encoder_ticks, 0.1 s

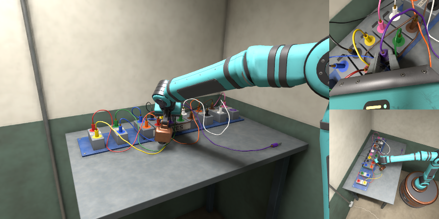R joints -10 8 104 -45 45 -107, 827 15 78, 54 -42 -73, -61 -79 0, 24. Base. Camera 8 513 452, 82 -47 -32, -50 -87 0
1940,2136,3229,1538,2566,832,24,0,0,2048

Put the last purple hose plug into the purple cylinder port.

1933,2124,3208,1561,2602,830,24,0,0,2048
